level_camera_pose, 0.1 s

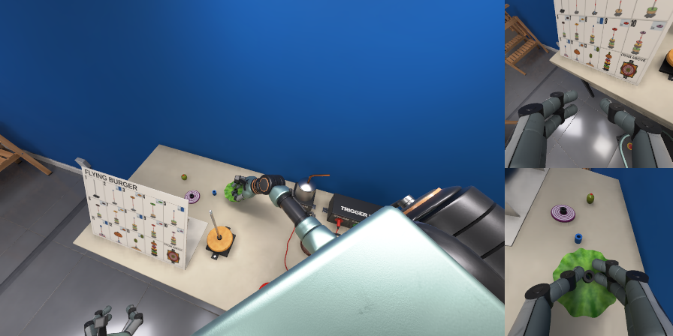R -73 767 483, -59 71 37, 27 -26 93, 12, tips 0 -15 145, 12 12 146, -12 15 146. L -342 653 38, -36 69 63, 93 27 24, 32, tips 0 25 146, 12 -24 147, -12 -24 147. Base. Head -30 52. Camera 1700, 0 79 62, 100 0 0
R482692371441571537527474593012t500500500i500500500m500500500 L414663260464569563593527524032t500500500i500500500m500500500 B500500500 E500500

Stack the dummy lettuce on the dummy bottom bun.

R480680367437571531518475595000t500503499m500496499
